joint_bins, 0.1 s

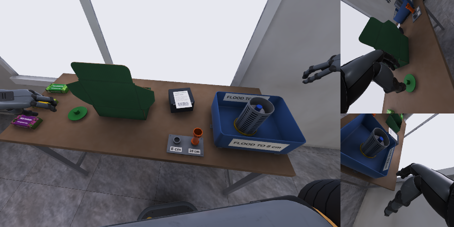R joints 100 115 -120 66 -32 68 70, 458 -635 248, 23 -25 -94, 55 83 -9, 96, tips 17 -13 122, 29 103 124, 6 107 125, -13 40 67. L joints 2 86 -11 80 -45 63 74, 529 441 159, 38 -2 -93, -24 96 -12, 52, tips 17 -12 124, 27 -81 125, 6 -82 125, -13 -40 67. Torso joints 581. Base. Camera 125 -9 570, 62 -8 -78, -13 -99 0

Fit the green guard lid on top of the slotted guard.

128 128 128 128 128 128 128 255 128 128 128 128 128 128 128 128 128 128 128 128 136 127 114 130 117 102 154 140 128 128 128 128 128 128 128 128 128 128 128 128 128 128 128 128
